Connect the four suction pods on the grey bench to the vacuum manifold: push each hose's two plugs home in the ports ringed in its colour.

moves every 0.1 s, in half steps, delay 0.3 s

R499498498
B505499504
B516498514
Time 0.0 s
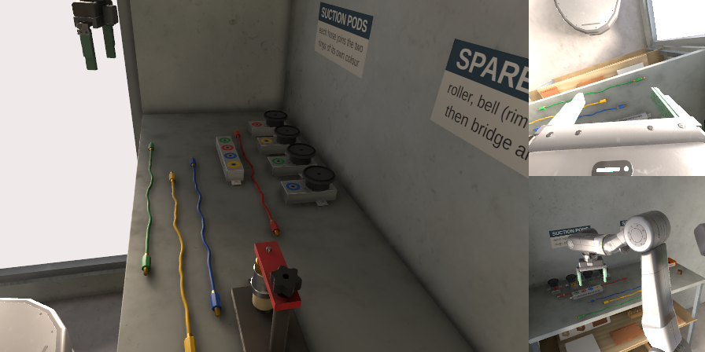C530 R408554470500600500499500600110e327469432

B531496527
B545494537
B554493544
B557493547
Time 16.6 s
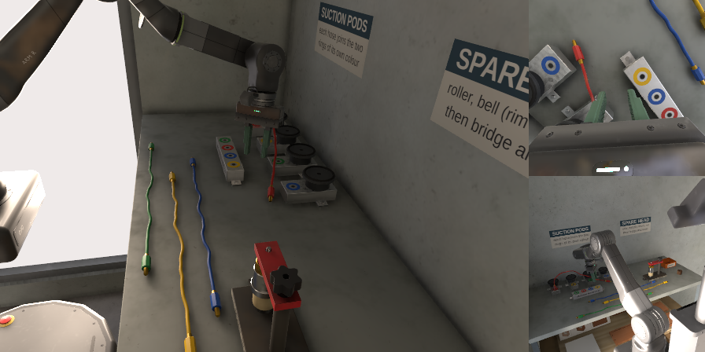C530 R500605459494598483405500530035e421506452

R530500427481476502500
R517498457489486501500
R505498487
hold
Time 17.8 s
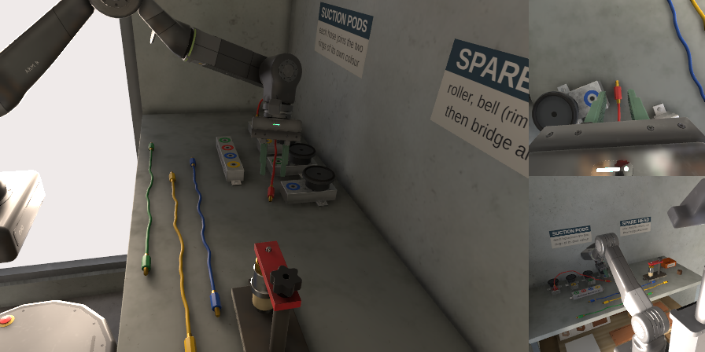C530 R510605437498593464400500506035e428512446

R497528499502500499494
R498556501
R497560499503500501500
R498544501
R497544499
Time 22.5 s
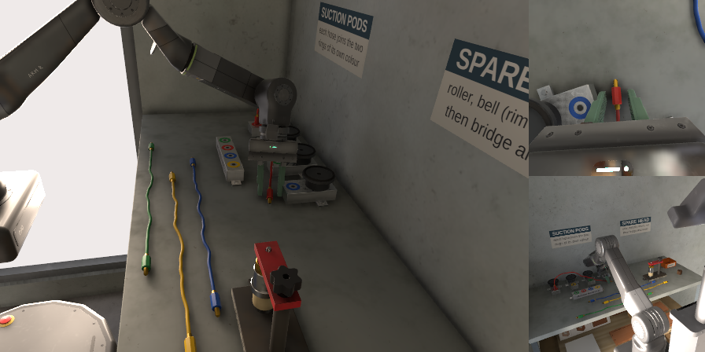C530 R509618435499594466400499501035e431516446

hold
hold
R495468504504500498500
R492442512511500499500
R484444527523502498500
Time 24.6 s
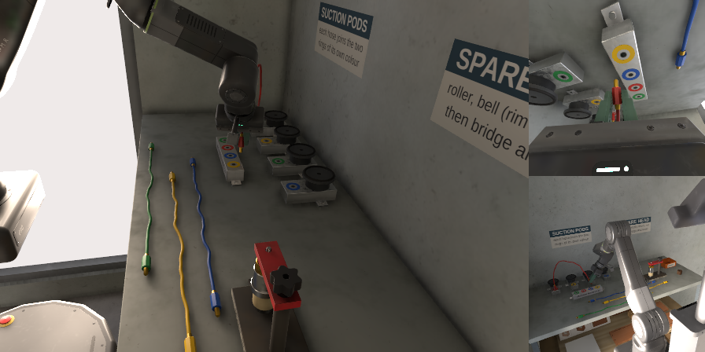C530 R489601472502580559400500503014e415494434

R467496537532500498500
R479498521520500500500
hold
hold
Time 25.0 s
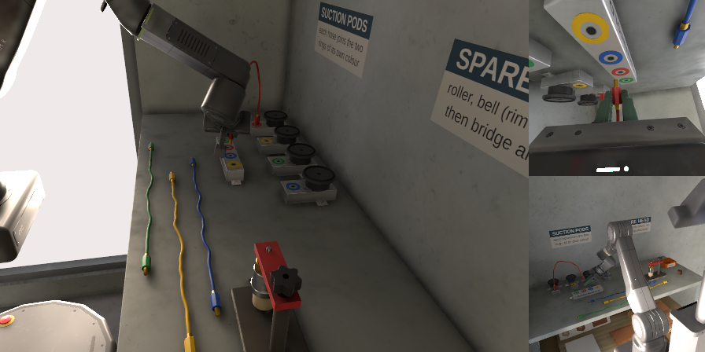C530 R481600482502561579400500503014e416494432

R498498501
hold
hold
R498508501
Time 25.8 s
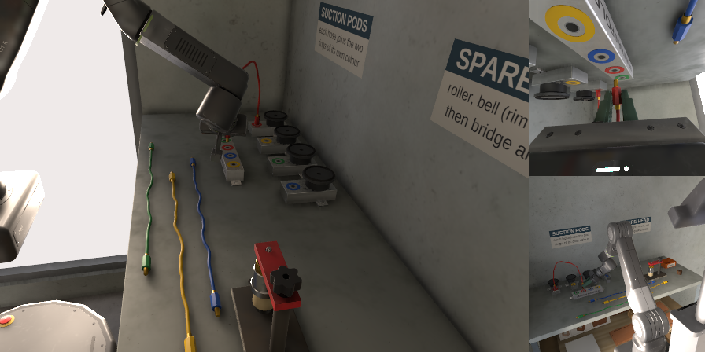C530 R480601484502557582400500503014e417495432

R497522499
R498524501
R498530501
R498532501
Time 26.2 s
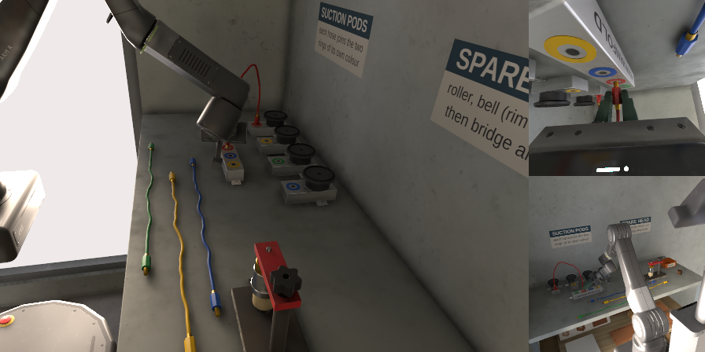C530 R480606484502556583400500503014e420498432

R498538501
R498534501
R498532501
R498518501
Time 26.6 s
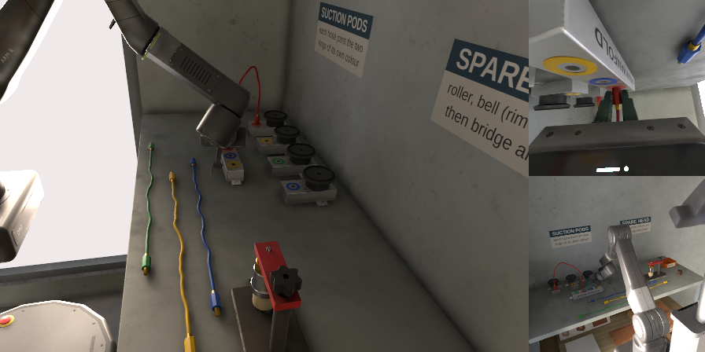C530 R480608484502554584400501502014e422501432

R498500501
R498494501
R498492501
hold
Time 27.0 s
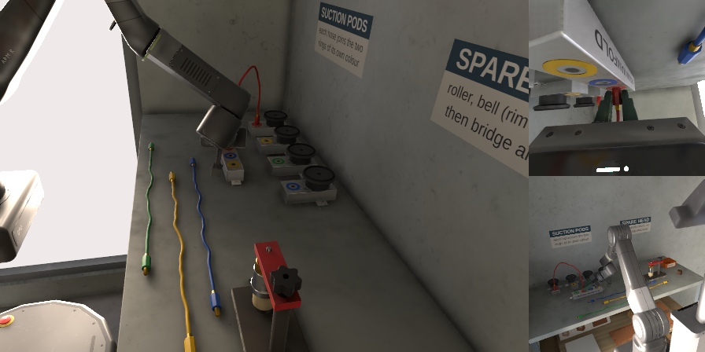C530 R480608484502554584400500503014e423501432

hold
R498492501502500499517
hold
hold
hold
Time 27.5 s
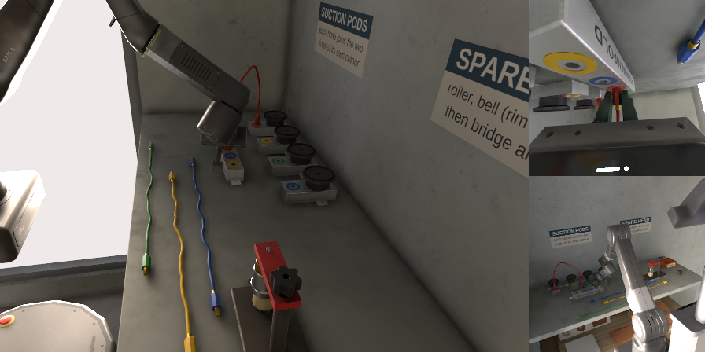C530 R480608484502557582400500503014e421500432

hold
hold
R497500499
hold
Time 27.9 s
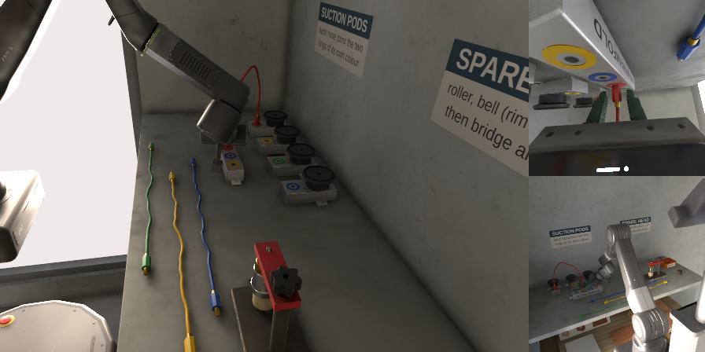C530 R480607484502556583400500503031e421499432

hold
R498484477498502501500
R496470453496506500500
R493472452489516501500
R492484464483526501504
R493494475479530503500
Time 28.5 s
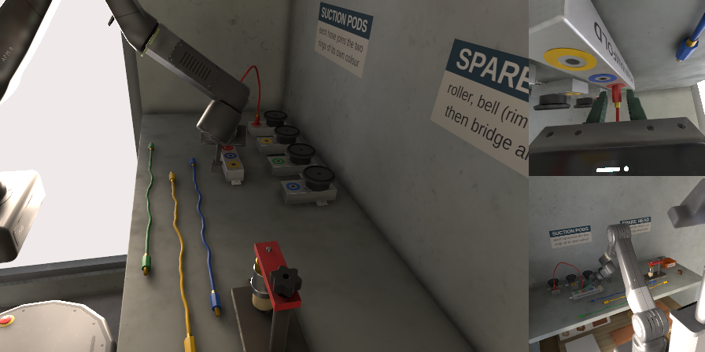C530 R480607483502557582400500503031e420498431

R494498478478532504500
R493500481478532506500
R492500482479532507500
R492500484479532507500
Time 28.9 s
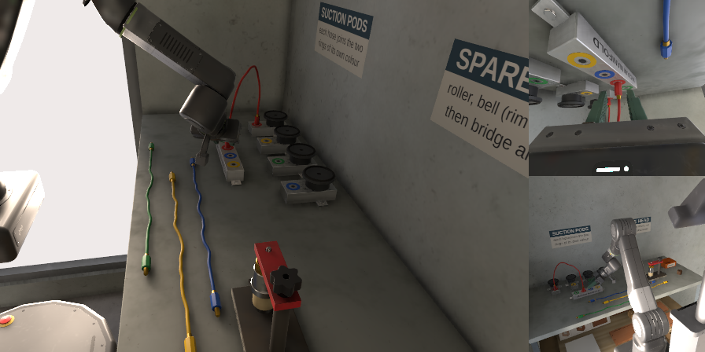C530 R479603474515565574402500520035e411490429

R491502484480532509500
R490502483481532511500
R490502483481532511500
R489502485482532513500
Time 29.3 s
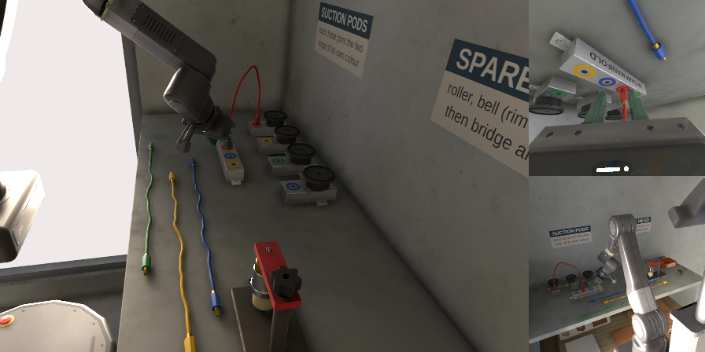C530 R478603470527577558410500543035e403484432

R486502484483532515500
R488502484484534514500
R486502484484534514500
R484502483485534516500
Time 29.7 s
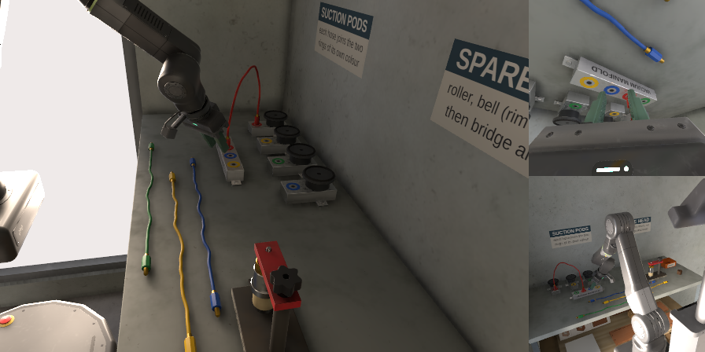C530 R476604467531586539422500563035e397481437

R484500483488534517500
R484502483489534518500
R484502485491534518500
R483502486491534518500
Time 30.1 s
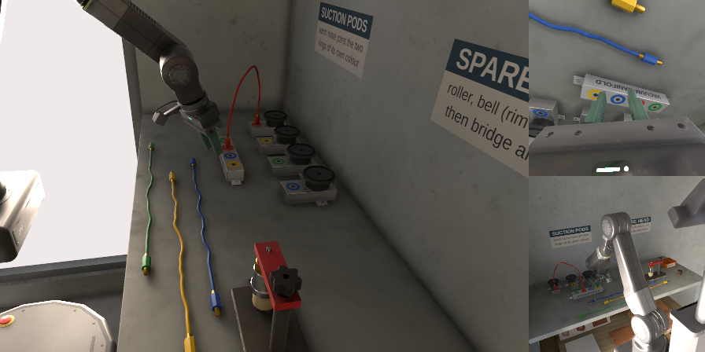C530 R473604463529593522440500580035e394481441

R483500486491532519500
R481500487493532519500
R481502487495534518500
R482502489496534520500
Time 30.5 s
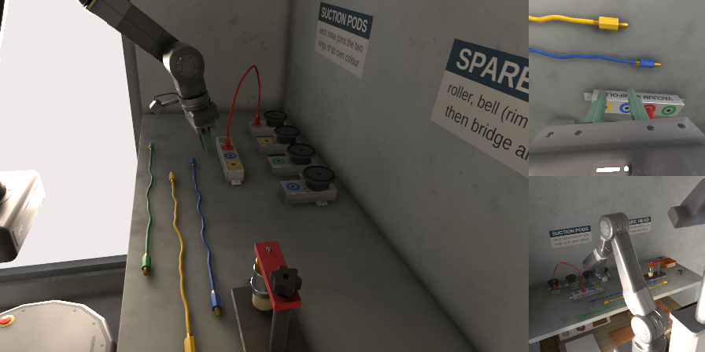C530 R470605460519598508462500592035e394481443

R482502489498534521500
R480500490500534520500
R480500490500532520500
R481500491500532520500
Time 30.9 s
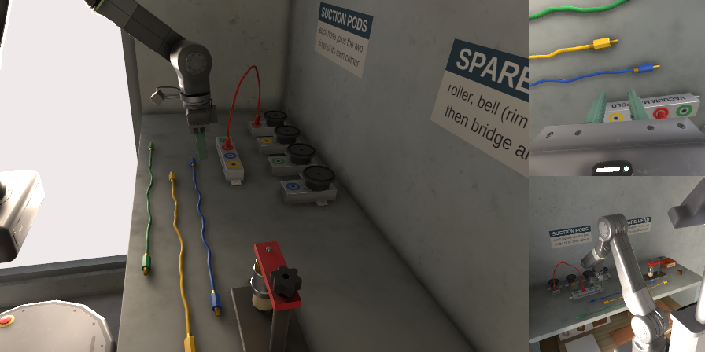C530 R466605458506600501486500599035e397483444

R481502491502532519500
R481500491504534518500
R481500491505534520500
R481498493507532519500
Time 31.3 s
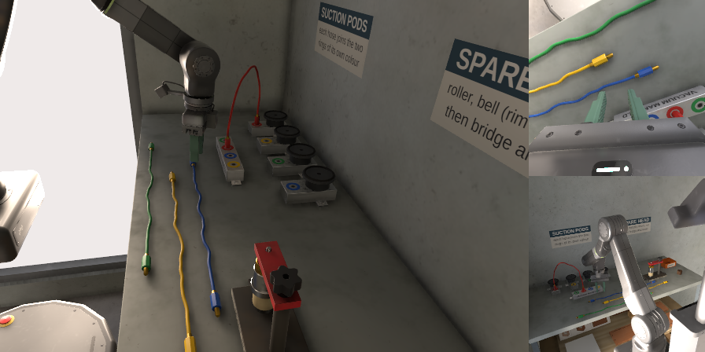C530 R462606456491600501511500599035e400485443

R483500492507532519500
R481500493508534518500
R482500495510534517500
R482498495509534516500
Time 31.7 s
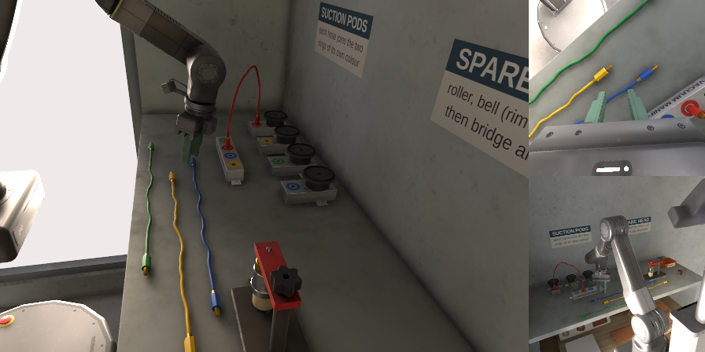C530 R458606454479597508535500594035e403486441

R484498494511532515500
R484498494513532514500
R484498494513534514500
R485496496513534514500
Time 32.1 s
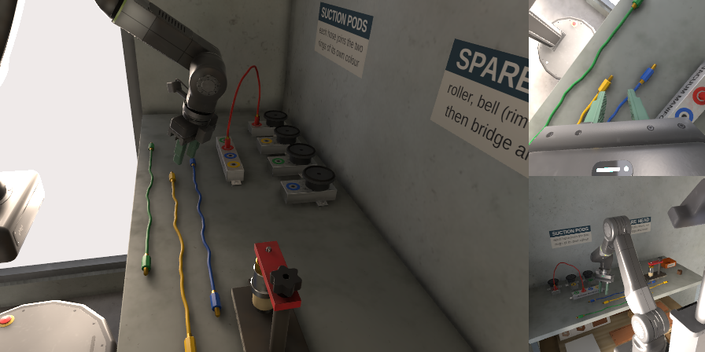C530 R455606453470593521558500582035e405487437

R487496495515534513500
R487498495517534512500
R487498495518532509500
R487498495517532508500
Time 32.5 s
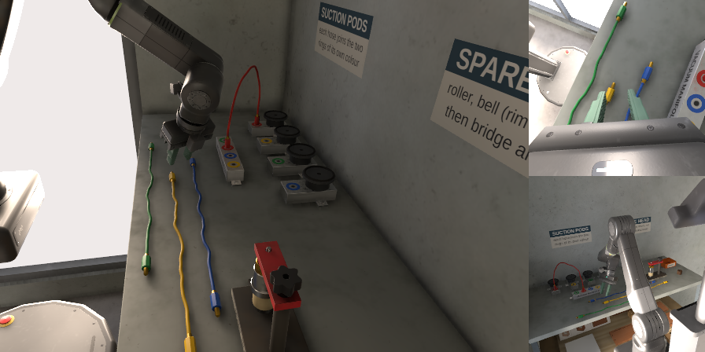C530 R452606452468587538576500565035e406487431

R489498496517534508500
R489498496517532508500
R491496495515526504500
R494496496510516502500
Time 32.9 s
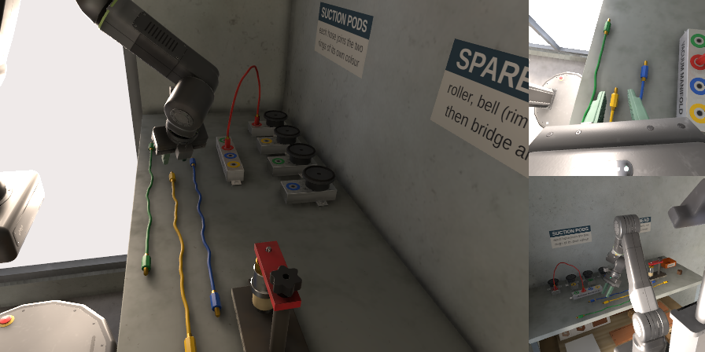C530 R449606451473579556590500544035e407486425

hold
hold
hold
R498530501500500500494
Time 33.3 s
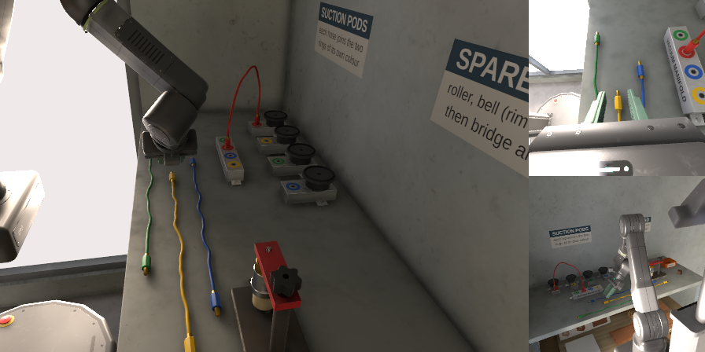C530 R448605450482571568597500526035e406486420

R499560503
R499562503
R498544501
R497524499
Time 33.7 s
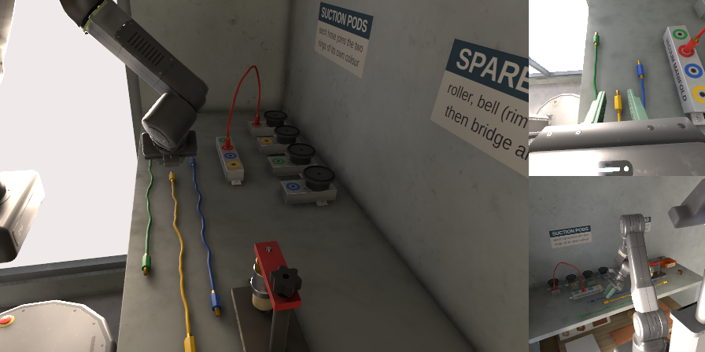C530 R448608450482571568597500525035e408487420

hold
hold
R498498501500500500471
hold
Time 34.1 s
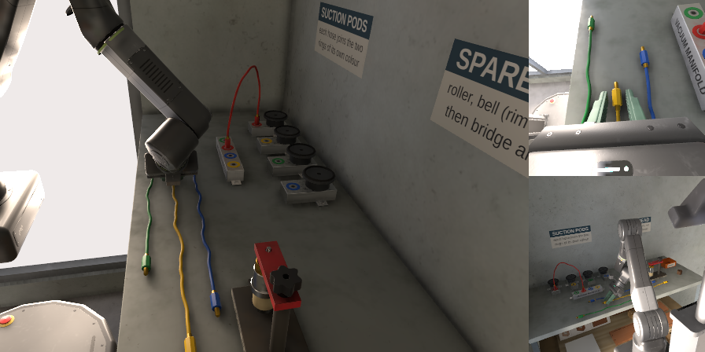C530 R448618451482571568597500525029e416493420

hold
hold
hold
hold
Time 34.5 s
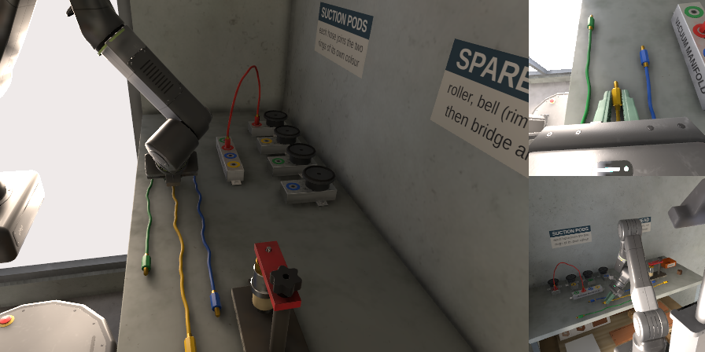C530 R448618451482571568597500525015e416493420

R501466502497496499500
R507434501495492498500
R517416503489482496500
R528416504487472495500
R534418506483466492500
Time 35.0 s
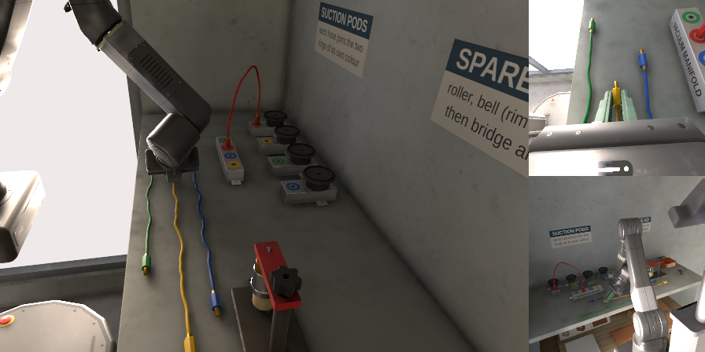C530 R449613451481572567596500527014e414492421

R536422506483466492500
R535424504484466490500
R537428503484468490500
R539436504483468488500
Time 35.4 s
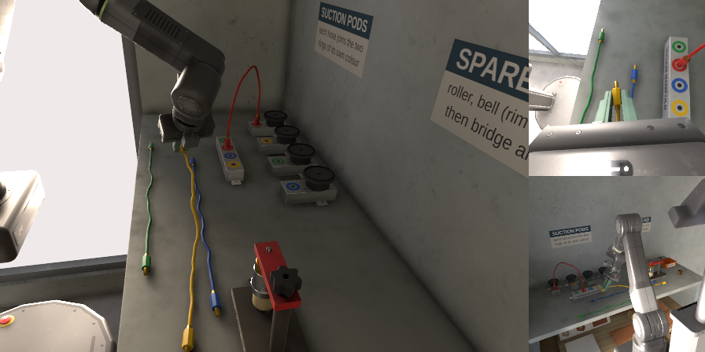C530 R455596452472579554589500546014e405485425

R543444502485466487500
R545454501487466486500
R548460500487468486500
R550468499488468484500
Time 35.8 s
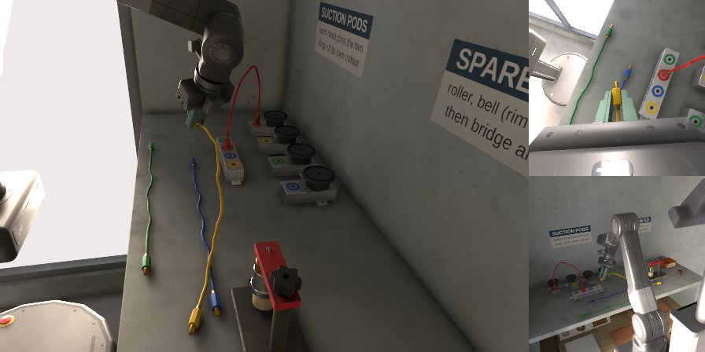C530 R464581452468587536574500567014e401483429

R552474498488468484500
R554480497490468483500
R556486496492468482500
R557490496491468480500
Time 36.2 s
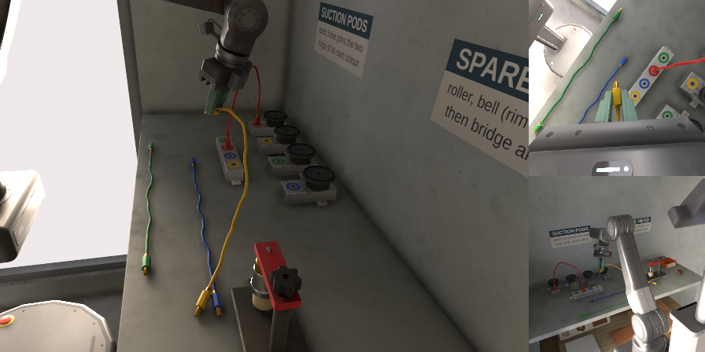C530 R475573452471594520556500583014e404485434

R558492497493468479500
R560496496494468478500
R562500496494468478500
R563504497495468480500
